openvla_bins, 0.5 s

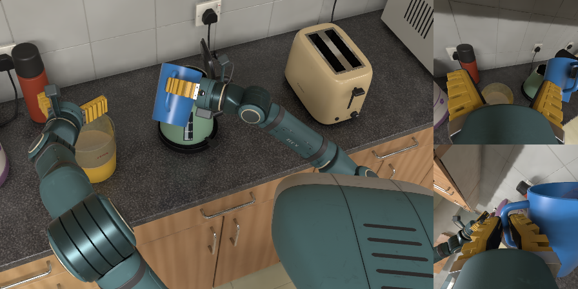R -102 -138 1214, -96 -24 12, 14 -8 99, 9. L -314 -101 1146, 0 -61 79, 100 6 4, 87. Camera 1219, 7 -61 -79

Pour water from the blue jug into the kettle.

129 121 128 112 123 129 8 128 128 128 128 128 128 254
